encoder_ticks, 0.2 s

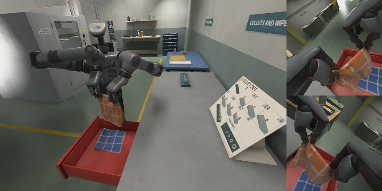R joints 101 56 -72 105 -106 96 -81, 518 -38 1082, 4 8 -100, 88 -48 0, 0, tips 16 34 123, 24 48 124, 6 51 124, -14 43 57. L joints 69 47 -39 95 91 -80 -2, 606 43 1083, -9 -5 -99, -48 88 0, 0, tips 18 -36 123, 24 -51 125, 6 -50 122, -14 -43 56. Torso joints 606. Base. Camera 1226 62 1430, -86 19 -48, 24 97 -5
3200,2681,1224,3248,841,3143,1131,0,16,34,123,24,48,124,6,51,124,-14,43,57,2837,2584,1609,3127,3082,1143,2029,0,18,-36,123,24,-51,125,6,-50,122,-14,-43,56,606,0,0,2048

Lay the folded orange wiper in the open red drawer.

3201,2676,1224,3246,841,3146,1132,0,22,72,103,21,27,114,6,34,113,-13,42,57,2835,2586,1611,3126,3083,1143,2025,0,23,-74,103,22,-28,113,6,-38,114,-13,-42,57,606,-8,0,2014
